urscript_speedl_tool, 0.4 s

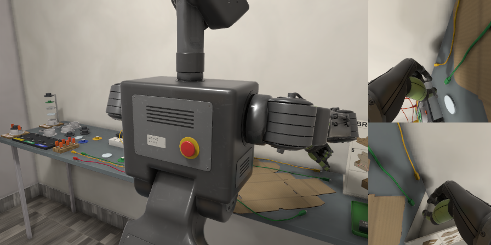R 599 474 1048, 57 75 -34, 51 -1 86, 9, tips 15 30 124, 15 64 125, 7 43 74, -10 40 66, -21 39 60. L 163 474 1298, -59 73 36, -51 1 -86, 9, tips 15 -30 125, 15 -64 125, 7 -44 74, -10 -41 66, -21 -39 60. Base. Camera 1339, 0 26 97, 100 0 0

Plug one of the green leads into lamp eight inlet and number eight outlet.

speedl(in_tool([0.040, 0.010, 0.047, -0.01, -0.15, 0.00]), a=5) # right
rq_move(232) # right
set_thumb([0.000, 0.000, 0.000]) # right
set_index([0.000, 0.000, 0.000]) # right
set_middle([0.000, 0.000, 0.000]) # right
set_ring([0.000, 0.000, 0.000]) # right
set_little([0.000, 0.000, 0.000]) # right
speedl(in_tool([0.043, -0.008, 0.042, 0.00, -0.16, -0.01]), a=5) # left
rq_move(232) # left
set_thumb([0.000, 0.000, 0.000]) # left
set_index([0.000, 0.000, 0.000]) # left
set_middle([0.000, 0.000, 0.000]) # left
set_ring([0.000, 0.000, 0.000]) # left
set_little([0.000, 0.000, 0.000]) # left
set_base([0.000, 0.000, 0.000])
